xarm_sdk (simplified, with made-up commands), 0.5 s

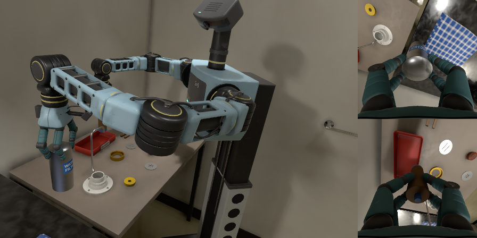R 467 -287 198, 0 1 -100, -93 38 1, 12, tips 20 -13 129, 19 16 130, -19 17 130, -19 -16 130. L 546 191 294, 0 0 -100, 23 97 0, 39, tips 19 27 130, 19 -28 131, -19 -28 130, -19 27 131. Base. Camera 392 790 664, -25 -88 -40, -97 22 12
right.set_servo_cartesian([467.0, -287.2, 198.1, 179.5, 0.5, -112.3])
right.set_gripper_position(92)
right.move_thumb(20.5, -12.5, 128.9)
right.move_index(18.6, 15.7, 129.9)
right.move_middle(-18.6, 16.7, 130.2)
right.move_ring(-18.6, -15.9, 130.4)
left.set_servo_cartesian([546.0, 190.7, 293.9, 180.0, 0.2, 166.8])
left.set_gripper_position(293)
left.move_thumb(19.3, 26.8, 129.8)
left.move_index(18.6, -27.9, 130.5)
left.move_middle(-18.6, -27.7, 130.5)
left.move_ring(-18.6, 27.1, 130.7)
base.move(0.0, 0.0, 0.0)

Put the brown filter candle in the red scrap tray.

right.set_servo_cartesian([502.8, -322.0, 151.1, 180.1, 0.2, -112.4])
right.set_gripper_position(0)
right.move_thumb(18.7, 7.1, 118.6)
right.move_index(18.6, -17.0, 110.1)
right.move_middle(-18.6, -17.1, 109.4)
right.move_ring(-18.6, 19.2, 109.4)
left.set_servo_cartesian([545.8, 190.7, 294.6, 180.0, 0.2, 166.8])
left.set_gripper_position(177)
left.move_thumb(17.2, -10.8, 112.5)
left.move_index(21.6, 27.0, 89.6)
left.move_middle(-15.6, 26.2, 87.5)
left.move_ring(-15.6, -26.9, 87.7)
base.move(-0.2, -0.1, 0.0)
